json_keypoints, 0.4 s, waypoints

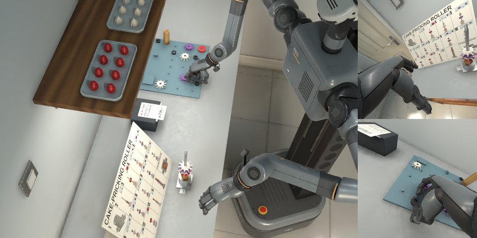R 383 -384 813, 7 22 -97, 84 -53 -6, 16, tips 17 24 108, 26 68 109, 6 44 75, -13 40 67. L 530 301 1049, 1 0 -100, -100 0 -1, 96, tips 17 13 122, 29 -106 123, 6 -107 125, -18 -107 121. Base. Camera 841 835 2437, -16 -53 -83, -96 28 1
{"right": {"points": [374.3, -410.9, 930.0, 368.0, -375.0, 814.2, 398.3, -394.0, 812.2], "thumb": [17.4, 23.9, 107.7], "index": [25.9, 68.4, 108.9], "middle": [5.6, 43.9, 74.9], "ring": [-13.1, 40.4, 66.7]}, "left": {"points": [529.5, 300.2, 1169.0, 472.4, 300.6, 1048.6, 588.4, 300.6, 1049.4], "thumb": [16.9, 12.7, 122.0], "index": [29.1, -106.0, 123.5], "middle": [5.6, -106.9, 124.6], "ring": [-18.0, -107.0, 121.0]}, "base": [0.0, 0.0, 0.000]}

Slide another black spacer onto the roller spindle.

{"right": {"points": [374.0, -410.5, 926.5, 371.6, -377.0, 810.6, 394.1, -391.2, 809.1], "thumb": [17.4, 29.3, 107.7], "index": [25.6, 59.8, 108.8], "middle": [5.6, 43.9, 75.8]}, "left": {"points": [530.1, 300.2, 1169.0, 472.1, 300.2, 1049.0, 588.1, 300.3, 1049.0]}}
